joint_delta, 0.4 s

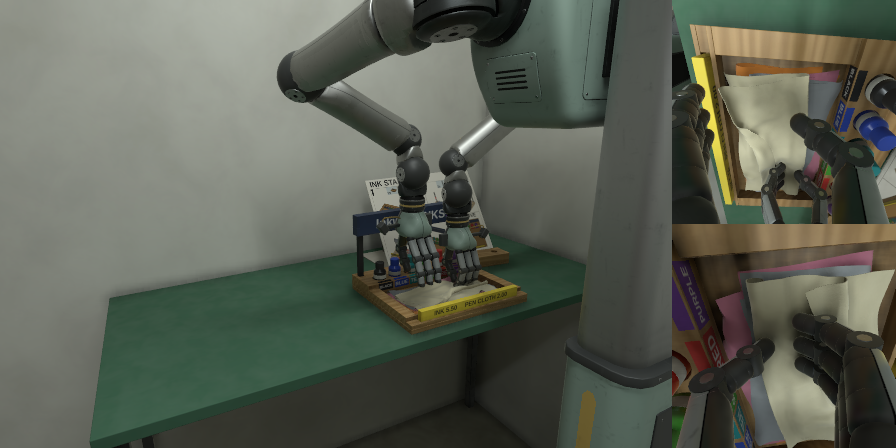R joints 71 17 -121 90 -55 -13 -17, 391 -83 36, -9 0 -100, -100 0 9, 16, tips 0 -18 145, 23 16 146, 0 16 146, -23 16 146. L joints 78 21 -120 110 -61 -22 -5, 367 89 110, 1 0 -100, 100 -1 1, 73, tips 0 15 146, 23 -76 146, 0 -76 146, -23 -76 146. Torso joints 921. Base. Camera -445 653 490, 88 -40 -26, -42 -91 -3

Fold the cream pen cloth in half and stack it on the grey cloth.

R498499499497500503498512t500499501i500513502m500513502r500513502 L500500500500500500500501t500501500i500501500m500500500r500500500 B500500500
